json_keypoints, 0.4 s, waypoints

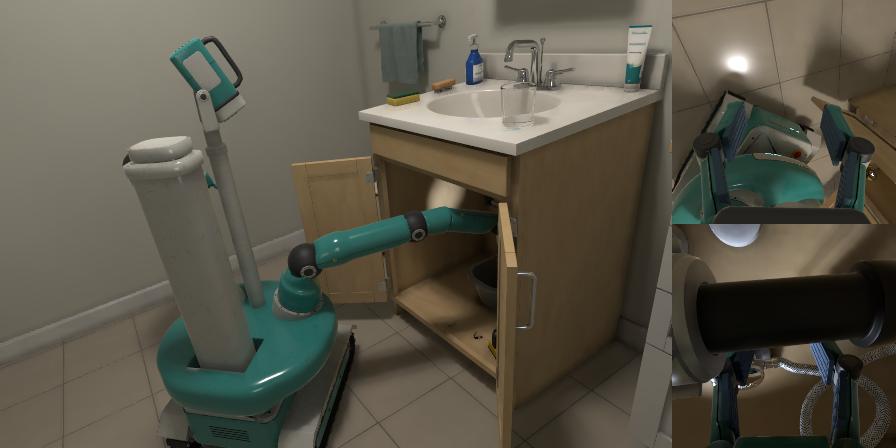R 530 -859 538, 88 -46 13, -11 6 99, 52. L 445 305 554, 21 -24 -95, 53 -79 32, 65. Camera -986 -673 1185, 85 30 -43, 26 -96 -14
{"right": {"points": [424.4, -803.9, 523.1, 533.8, -861.4, 502.6, 525.7, -857.2, 573.9]}, "left": {"points": [419.2, 334.6, 668.0, 467.1, 271.6, 568.2, 422.2, 338.9, 540.7]}}

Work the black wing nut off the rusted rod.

{"right": {"points": [427.7, -802.3, 523.1, 534.9, -858.1, 524.8, 531.3, -856.3, 553.9]}}
